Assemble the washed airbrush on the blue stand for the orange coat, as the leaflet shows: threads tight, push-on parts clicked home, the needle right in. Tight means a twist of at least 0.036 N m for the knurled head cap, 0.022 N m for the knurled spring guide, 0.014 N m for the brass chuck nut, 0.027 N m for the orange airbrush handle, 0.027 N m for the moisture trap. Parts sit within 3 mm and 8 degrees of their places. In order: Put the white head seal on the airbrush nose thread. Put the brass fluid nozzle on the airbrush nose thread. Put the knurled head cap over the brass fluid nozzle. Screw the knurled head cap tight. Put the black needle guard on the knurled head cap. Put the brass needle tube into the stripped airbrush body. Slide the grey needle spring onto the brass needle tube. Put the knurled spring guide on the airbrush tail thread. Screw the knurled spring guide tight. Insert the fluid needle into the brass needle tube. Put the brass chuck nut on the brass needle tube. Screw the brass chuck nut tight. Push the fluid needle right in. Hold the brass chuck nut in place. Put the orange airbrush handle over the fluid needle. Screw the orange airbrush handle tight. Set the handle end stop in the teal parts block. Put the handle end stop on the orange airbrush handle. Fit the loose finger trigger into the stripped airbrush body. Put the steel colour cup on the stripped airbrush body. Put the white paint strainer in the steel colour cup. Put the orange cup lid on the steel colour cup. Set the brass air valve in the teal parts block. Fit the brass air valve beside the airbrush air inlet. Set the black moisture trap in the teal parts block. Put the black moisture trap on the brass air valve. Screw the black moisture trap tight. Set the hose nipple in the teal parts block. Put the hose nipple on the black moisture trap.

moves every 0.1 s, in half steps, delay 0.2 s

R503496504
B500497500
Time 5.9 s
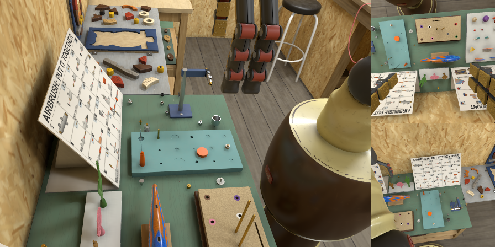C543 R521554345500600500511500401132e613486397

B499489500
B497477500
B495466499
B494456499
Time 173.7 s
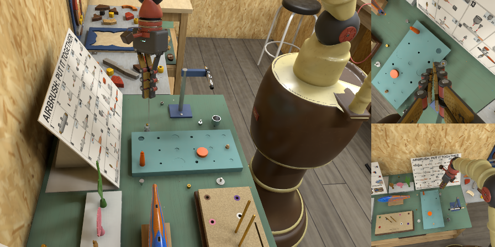C543 R489636434504595468423524559000e569506470

R526492614460504497500
R529494613459502494500
R532498610456502495500
R538502608452502493500
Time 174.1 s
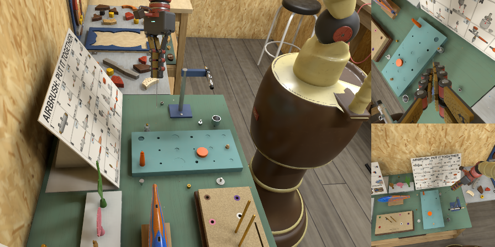C543 R493634457504583444425540553000e569507487

R546506605449502492500
R552508602447500491500
R562510595447500491500
R572512587446498488500
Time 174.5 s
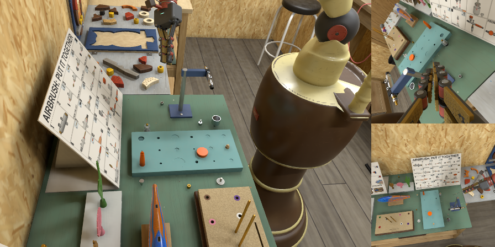C543 R500634479506560420428558538000e563516508

R579510577449498485500
R584508566452496484500
R581504549459494483500
R574502530466492482500
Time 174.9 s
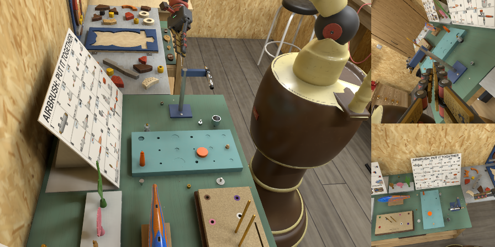C543 R511636496508531405432572517000e559533529

R554500499479492484500
R532498475488494488500
R513498473
hold
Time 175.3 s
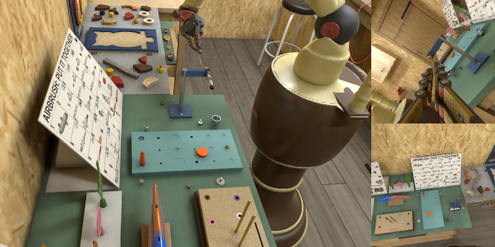C543 R527637506512502401441581495000e559544540

hold
hold
hold
R504496497
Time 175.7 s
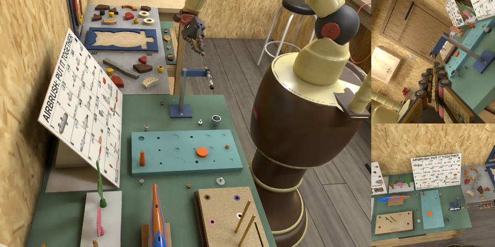C543 R528637502514500401444582492000e558545539

R504496495
R503496493
R503496493
hold
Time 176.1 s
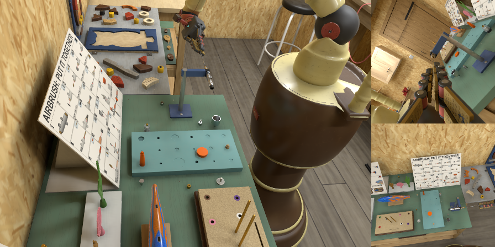C543 R528637503514500401444582492000e558545539

hold
hold
R502498496
R502498492
R502498490
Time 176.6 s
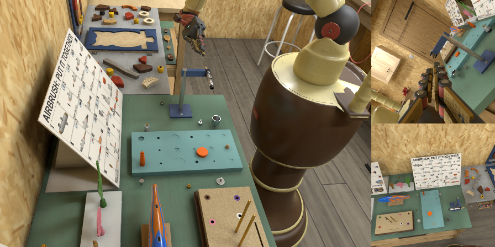C543 R529637502514500401444582492000e558545539

R503498493
R503498493
R503498493
R503496493
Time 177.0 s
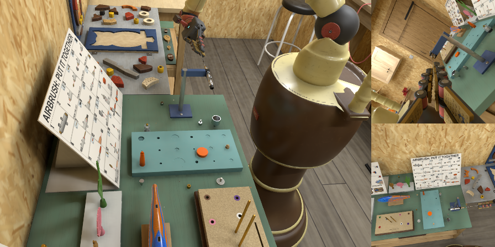C543 R528637501514500401444582492000e557544538

R503496493
R503498493
R503498488
R504498486
